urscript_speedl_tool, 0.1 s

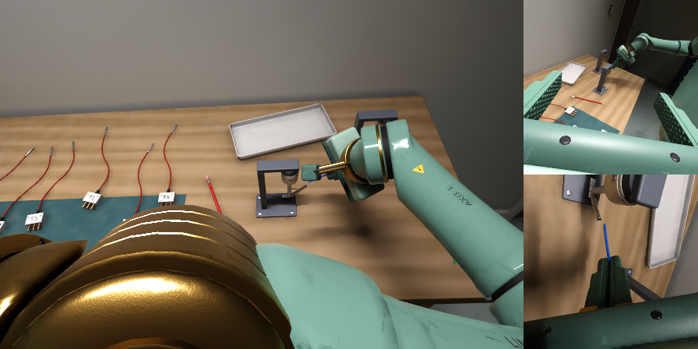R 104 517 374, -19 85 48, -40 -52 76, 2. L -502 297 208, 93 7 37, 37 -5 -93, 110. Base. Camera 1457, -5 81 59, 100 6 0

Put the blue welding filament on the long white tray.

speedl(in_tool([-0.065, 0.084, -0.063, 0.01, 0.14, 0.13]), a=5) # right
rq_move(255) # right
speedl(in_tool([0.000, 0.000, 0.000, 0.00, 0.00, 0.00]), a=5) # left
rq_move(0) # left
set_base([0.000, 0.000, 0.00])
